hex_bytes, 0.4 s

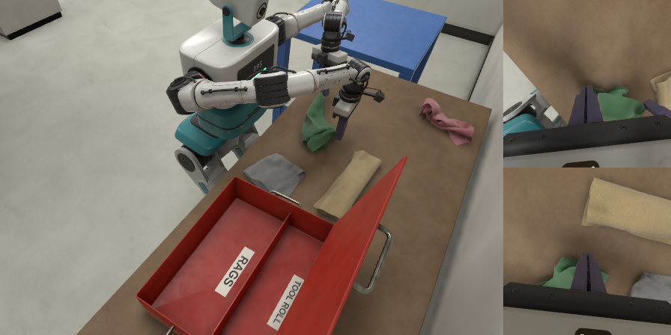R 311 837 860, 0 100 0, -53 0 -85, 3. L 284 808 1065, 3 98 -18, 59 -16 -79, 2. Base. Camera 904, 0 76 65, 100 -1 0

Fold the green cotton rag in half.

80282278D81F83185AFD88048247C47F786B7F7FD7800800800
